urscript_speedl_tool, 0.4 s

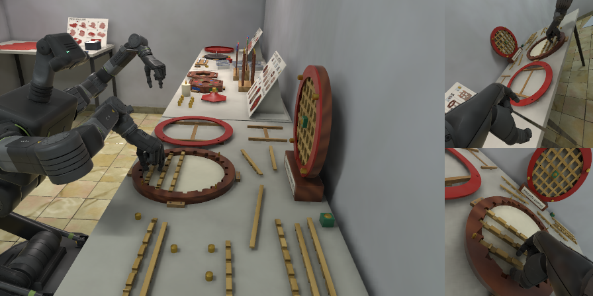R -208 522 958, 5 100 -2, 100 -5 -8, 16, tips 15 25 124, 15 68 126, 7 45 66, -10 42 60, -22 40 55. L -294 394 1514, 13 98 -12, -73 18 66, 41, tips 15 -8 124, 15 -85 126, 6 -44 74, -10 -40 66, -21 -39 60. Base. Camera 547, 1 42 91, 100 -4 0

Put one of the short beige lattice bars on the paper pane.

speedl(in_tool([0.000, 0.000, 0.000, 0.00, 0.00, 0.00]), a=5) # right
rq_move(185) # right
set_thumb([0.003, -0.007, -0.001]) # right
set_index([0.000, 0.000, 0.000]) # right
set_middle([0.000, -0.001, 0.009]) # right
set_ring([0.000, 0.001, 0.002]) # right
set_little([0.001, 0.000, 0.004]) # right
speedl(in_tool([0.000, 0.000, 0.000, 0.00, 0.00, 0.00]), a=5) # left
rq_move(147) # left
set_thumb([0.000, 0.000, 0.000]) # left
set_index([0.000, 0.000, 0.000]) # left
set_middle([0.000, 0.000, 0.000]) # left
set_ring([0.000, 0.000, 0.000]) # left
set_little([0.000, 0.000, 0.000]) # left
set_base([0.000, 0.000, 0.000])
